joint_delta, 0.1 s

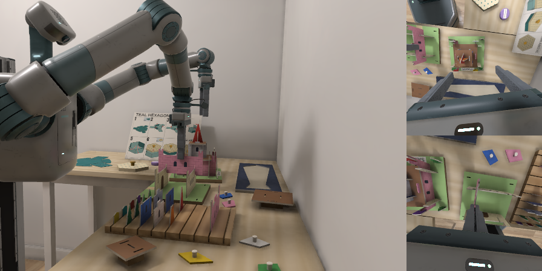R joints 129 -13 -121 91 -44 58 94, 485 173 134, 0 0 -100, -26 -97 0, 2. L joints 129 54 -113 85 111 -101 28, 598 443 287, 0 0 -100, 0 100 0, 128. Torso joints 590. Base. Camera 429 -990 340, 12 99 -11, 99 -11 3

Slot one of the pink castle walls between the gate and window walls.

R491500500503488496508498
